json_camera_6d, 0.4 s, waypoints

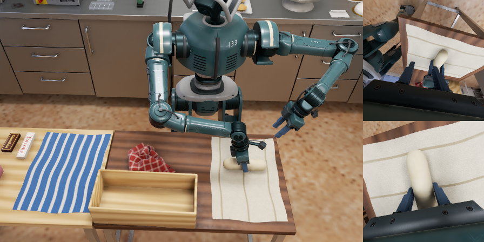R 267 182 1422, 25 68 68, -6 72 -70, 47. L 394 37 1389, -48 60 64, -3 72 -70, 45. Base. Camera 1171, 1 -70 -72
{"right": {"position": [0.267, 0.182, 1.422], "rotation": [0.966, -0.138, -0.220, -0.056, 0.716, -0.695], "gripper": 0.047}, "left": {"position": [0.394, 0.037, 1.389], "rotation": [0.876, 0.353, 0.328, -0.029, 0.718, -0.695], "gripper": 0.045}, "base": [0.000, 0.000, 0.000]}

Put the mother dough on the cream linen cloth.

{"right": {"position": [0.266, 0.180, 1.420], "rotation": [0.966, -0.138, -0.220, -0.056, 0.716, -0.696], "gripper": 0.075}, "left": {"position": [0.393, 0.037, 1.389], "rotation": [0.876, 0.353, 0.328, -0.029, 0.718, -0.695], "gripper": 0.045}, "base": [0.000, 0.000, 0.000]}
